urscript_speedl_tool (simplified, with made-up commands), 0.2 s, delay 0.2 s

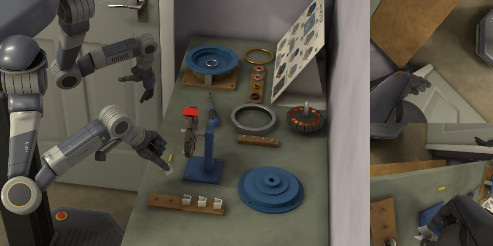R -61 1176 1319, 72 65 -23, -14 46 87, 6, tips 16 32 125, 15 62 126, 7 44 67, -10 41 59, -22 41 53. L -204 1339 1937, -67 68 31, -68 -73 12, 96, tips 15 12 123, 21 -106 124, 4 -106 125, -12 -107 122, -28 -104 102. Base. Camera 2082, 0 61 79, 100 0 0

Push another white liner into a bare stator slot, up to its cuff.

right: speedl(in_tool([-0.067, 0.032, -0.035, 0.47, -0.84, -0.84]), a=5)
right: rq_move(255)
right: set_thumb([0.000, 0.000, 0.000])
right: set_index([0.000, 0.000, 0.000])
right: set_middle([0.000, 0.000, 0.000])
right: set_ring([0.000, 0.000, 0.000])
right: set_little([0.000, 0.000, 0.000])
left: speedl(in_tool([0.000, 0.000, 0.000, 0.00, 0.00, 0.00]), a=5)
left: rq_move(0)
left: set_thumb([0.000, 0.000, 0.000])
left: set_index([0.000, 0.000, 0.000])
left: set_middle([0.000, 0.000, 0.000])
left: set_ring([0.000, 0.000, 0.000])
left: set_little([0.000, 0.000, 0.000])
set_base([0.000, 0.000, 0.00])
